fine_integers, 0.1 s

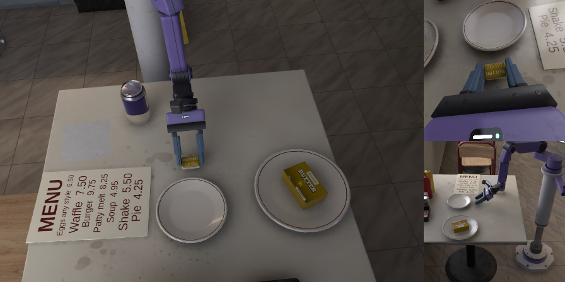R 539 106 30, 78 2 -62, 3 -100 0, 45. Camera 1067 130 831, -59 4 -81, 9 100 -2
53932,10586,3011,-28224,-397,-13564,4546

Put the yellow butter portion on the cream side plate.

55351,10468,6413,-28241,-380,-13548,4317
